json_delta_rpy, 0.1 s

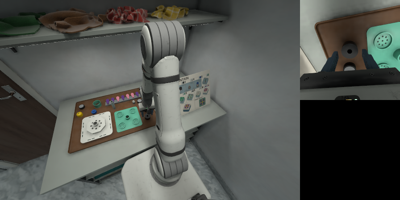R 413 -49 54, 0 0 -100, 17 98 0, 60. Base. Camera -5 117 706, 61 -28 -74, -41 -91 0

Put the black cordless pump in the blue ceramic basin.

{"arm": {"position": {"x": -0.9, "y": -0.3, "z": -6.8}}}
